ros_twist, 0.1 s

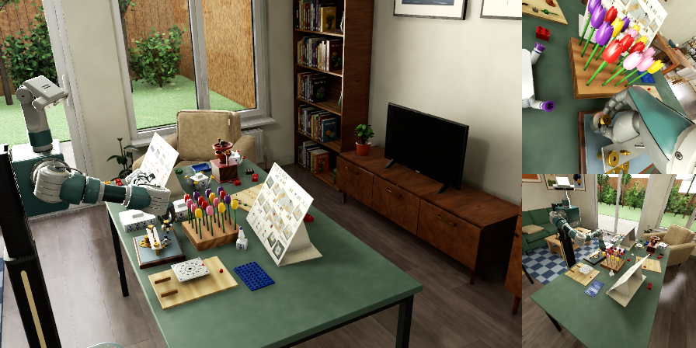R 462 85 845, -1 1 -100, 78 -63 -2, 16, tips 13 30 124, 23 62 124, 6 60 124, -10 42 57, -22 41 51. Base. Camera 90 -1713 1787, 39 84 -38, 90 -43 -4

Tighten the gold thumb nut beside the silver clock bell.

twist: {linear: {x: -0.001, y: -0.001, z: 0.006}, angular: {x: -0.01, y: 0.02, z: 2.03}}
gripper: {position: 0.018}
thumb: {thumb_x: 0.000, thumb_y: 0.000, thumb_z: 0.000}
index: {index_x: 0.001, index_y: 0.009, index_z: -0.001}
middle: {middle_x: 0.000, middle_y: 0.010, middle_z: 0.000}
ring: {ring_x: 0.000, ring_y: 0.000, ring_z: 0.000}
little: {little_x: 0.000, little_y: 0.000, little_z: 0.000}
cmd_vel: {linear: {x: 0.000, y: 0.000}, angular: {z: 0.00}}
